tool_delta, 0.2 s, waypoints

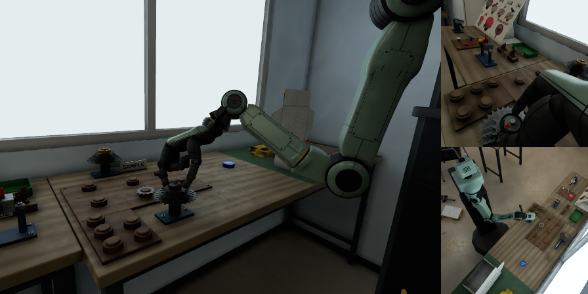R -101 239 605, -8 91 -40, -97 1 23, 22, tips 20 28 149, 20 86 150, 8 52 82, -13 50 73. Base. Camera 331, 1 23 97, 100 -6 0

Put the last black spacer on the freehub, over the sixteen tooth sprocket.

R500500501500500500501t500499500i500501500m500500500r500500500 B500500500
